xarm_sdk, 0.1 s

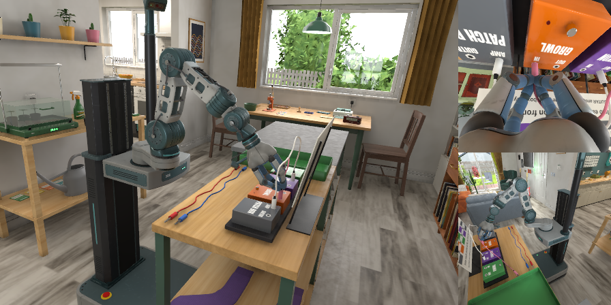R 659 -38 121, 60 15 -79, 37 82 44, 7, tips 0 -12 159, 10 0 157, 0 13 159, -14 0 160. Base. Camera 899 -948 517, -41 86 -31, 89 45 6
arm.set_servo_cartesian([658.8, -38.3, 120.6, 150.9, 25.8, 141.9])
arm.set_gripper_position(36)
arm.move_thumb(0.0, -12.4, 158.9)
arm.move_index(9.6, 0.0, 157.2)
arm.move_middle(0.0, 13.3, 159.5)
arm.move_ring(-13.8, 0.0, 159.8)
base.move(0.0, 0.0, 0.0)

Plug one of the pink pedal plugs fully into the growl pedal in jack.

arm.set_servo_cartesian([659.5, -37.7, 121.3, 151.0, 25.7, 141.9])
arm.set_gripper_position(0)
arm.move_thumb(0.0, -10.0, 158.1)
arm.move_index(22.7, 0.0, 162.7)
arm.move_middle(0.0, 9.1, 157.9)
arm.move_ring(-9.5, 0.0, 158.0)
base.move(-0.1, 0.0, 0.0)
